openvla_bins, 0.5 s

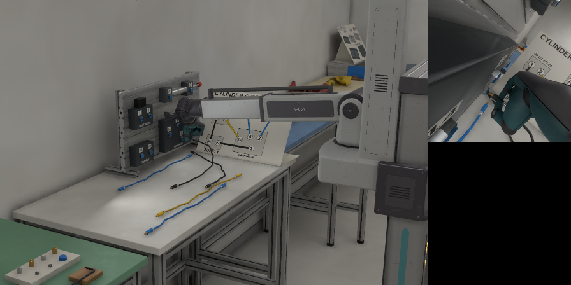R -103 -5 2738, -6 90 44, 36 -39 85, 0, tips 20 39 104, 19 58 103, 7 32 70, -8 29 63, -17 31 55. Base. Camera 809, 0 -96 -27

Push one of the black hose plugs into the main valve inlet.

125 127 128 128 128 128 0 128 128 128 128 128 128 128 128 128 128 128 128 128 128 128 128 128 128
